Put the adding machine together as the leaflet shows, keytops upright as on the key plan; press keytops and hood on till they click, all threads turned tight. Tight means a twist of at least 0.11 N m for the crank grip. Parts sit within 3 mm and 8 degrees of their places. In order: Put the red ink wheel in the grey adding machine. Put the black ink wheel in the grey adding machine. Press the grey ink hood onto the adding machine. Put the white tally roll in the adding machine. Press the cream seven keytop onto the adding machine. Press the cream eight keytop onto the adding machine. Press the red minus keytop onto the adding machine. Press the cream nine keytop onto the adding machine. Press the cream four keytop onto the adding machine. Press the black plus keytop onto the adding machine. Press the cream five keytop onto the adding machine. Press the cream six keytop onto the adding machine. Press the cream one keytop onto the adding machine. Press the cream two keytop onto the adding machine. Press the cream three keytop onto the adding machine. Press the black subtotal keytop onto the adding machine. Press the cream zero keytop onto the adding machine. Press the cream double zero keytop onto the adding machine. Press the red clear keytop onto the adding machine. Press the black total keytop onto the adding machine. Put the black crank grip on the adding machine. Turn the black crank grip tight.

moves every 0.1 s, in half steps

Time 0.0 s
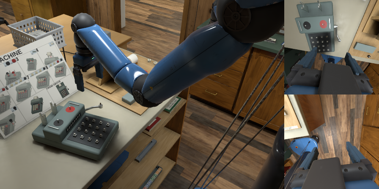C538 R601667574500600500555500583094e604613494 L453643448500600500556500583094e507609394

L500500500500500500460
R495500484 L504508492501498502460
R487502457499500498500 L512522480502492503460
R474504424499500496500 L525536460501486502500
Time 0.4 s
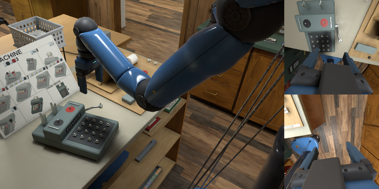C538 R599668568501600500555500583094e603615490 L455647445499600501552500585072e509611392

R464506396 L538548438503480500470
R459508380499500496500 L546552419502476499500
R457508374498500494500 L551550409499474498500
R456510372498500494500 L552546411499472498500
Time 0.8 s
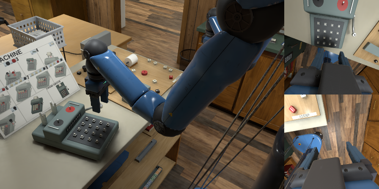C538 R590669541505600500555497583094e602624468 L466658427499600501535499594050e522621378

R456512372499500496500 L550546415499474498500
R457512374499500496500 L540540431498480497500
R457512374 L529530449499486498500
R460510374499500498500 L516516472498492501500
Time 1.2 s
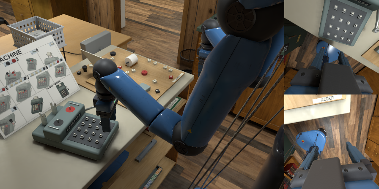C538 R581672513508600500555495583094e606627444 L474665414500600501522499598050e534626365

R463510371 L507506489
R471512368 L502500499499500498500
R481512368498500504500
R492512369499500508500
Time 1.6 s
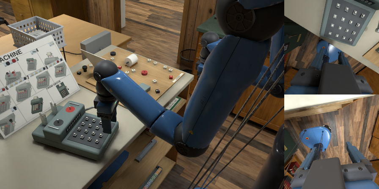C538 R576674485507600500555496583094e621624426 L474666413500600500521500598050e535626364

R504514375500500513500
R512512395499500511500
R515508425499500508500
R510504457
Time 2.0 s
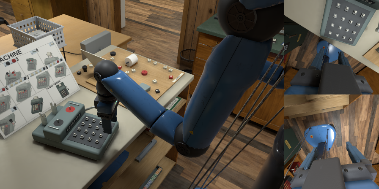C538 R579676464501600501555499583094e643615420 L475666413500600500521500598050e535626365

hold
R499500498498500501500
hold
R499500498
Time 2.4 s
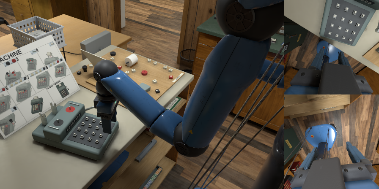C538 R578676464500600500555500583094e645614419 L474666413500600500521500598050e535626365

B502498498
B506491491
B511481482
B517472474
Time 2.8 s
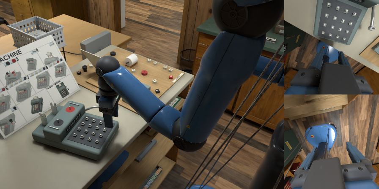C538 R581676469500600501558499581094e646614423 L475666423500600501525499597050e534626371

B522465466
B526458459
B529452453
B531448450
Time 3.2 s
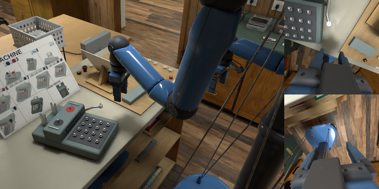C538 R593676494500600500569500573094e651614437 L482666462500600500538500593050e534626400

B533445447
B533443446
B533444446
B532446448
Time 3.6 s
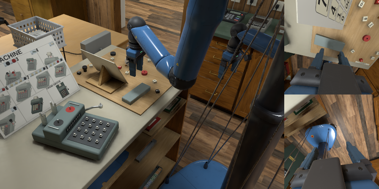C538 R613676521500600500580500560094e661614456 L499666508500600500552500585050e539626438

B530450451
B527455456
B523462463
B519469470
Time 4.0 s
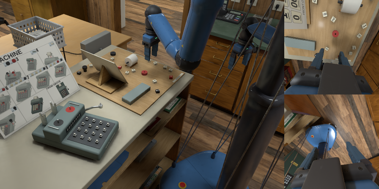C538 R632676540500600500587500550094e671614469 L516666542500600499563501578050e547626468

B515477477
B509487486
B503495495
hold
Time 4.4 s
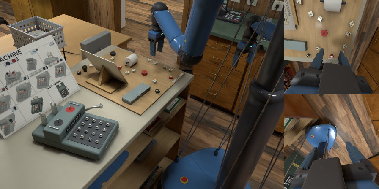C538 R637676545500600500588500547094e675614473 L522666550500600499565501576050e551626478

hold
hold
hold
hold
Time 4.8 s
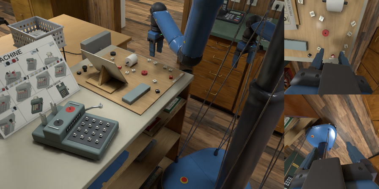C538 R637676544500600500588500547094e675614473 L521666549500600500565500576050e551626478

E503500
E519499
E547498
E581496
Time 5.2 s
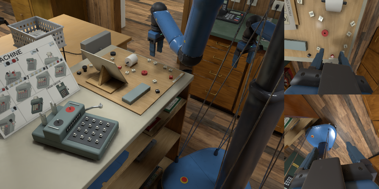C538 R637676544500600500588500547094e675614473 L521666550500600500565500576050e551626478

E611494
E630493
E636493
E628493
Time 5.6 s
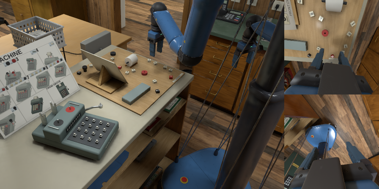C538 R637676544500600500588500547094e675614473 L522666550500600500565500576050e551626478

E607494
E575496
hold
hold
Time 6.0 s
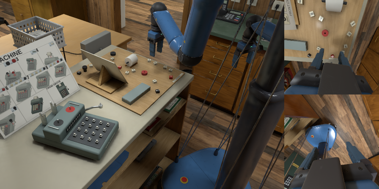C538 R637676544500600500588500547094e675614473 L521666549500600500565500576050e551626478

hold
hold
hold
hold
hold
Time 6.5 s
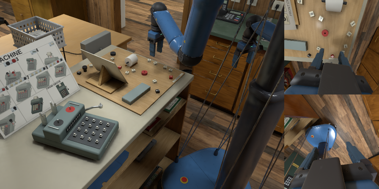C538 R637676544500600500588500547094e675614473 L521666550500600500565500576050e551626478

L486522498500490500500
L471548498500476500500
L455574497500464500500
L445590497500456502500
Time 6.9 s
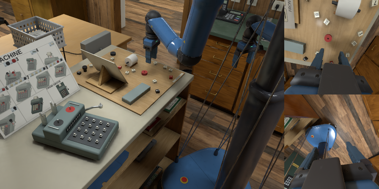C538 R637676544500600500588500547094e675614473 L514678549500600499548500588050e550626478

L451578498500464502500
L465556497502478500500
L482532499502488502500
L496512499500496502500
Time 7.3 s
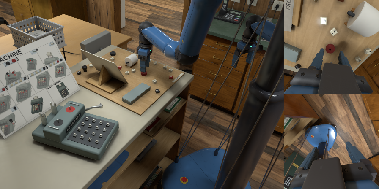C538 R637676544500600500588500547094e675614473 L508689548500600500534500594050e548626480

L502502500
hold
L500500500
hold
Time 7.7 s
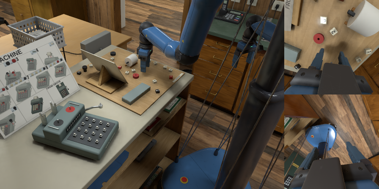C538 R637676544500600500588500547094e675614473 L508689548500600500534500594050e548626480

hold
hold
L489492492500492500500
L475484482500484500500
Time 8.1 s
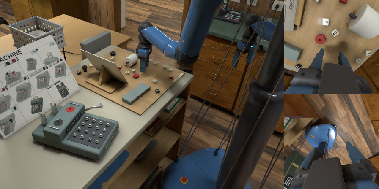C538 R637676544500600500588500547094e675614473 L506688547500600500530500595050e548626479

L459486472500474500500
L452494465500466500500
L459504470500472500500
L471510480500484500500
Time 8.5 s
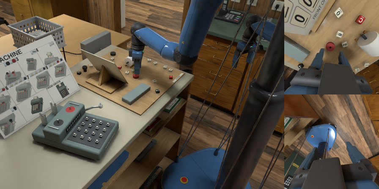C538 R637676544500600500588500547094e675614473 L497688541500600500510500599050e547626478

L484510490
L495508497
hold
hold
hold
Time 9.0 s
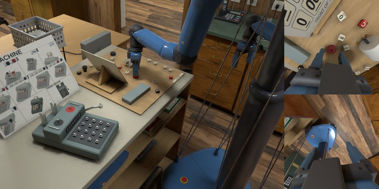C538 R637676544500600500588500547094e675614473 L496689540500600500509500600050e546626478

L500514500
L498526500
L498528500
L498524500
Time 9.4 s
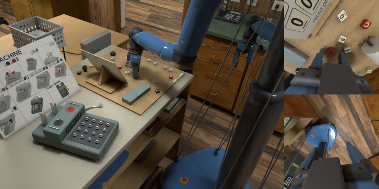C538 R637676544500600500588500547094e675614473 L495694540500600500509500600050e546625479

L500516500
L502508498
L500504500
L500502500
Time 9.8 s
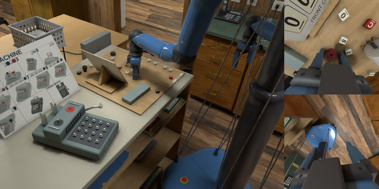C538 R637676544500600500588500547094e675614473 L495696540500600500509500600050e545625479

hold
L500500500500500500460
L500500500500500500460
L500498500500500500460
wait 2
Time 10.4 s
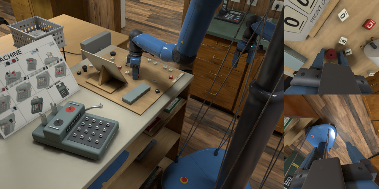C538 R637676544500600500588500547094e675614473 L495696540500600500509500600038e545625479

L500500500500500500461
hold
hold
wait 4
L500486500
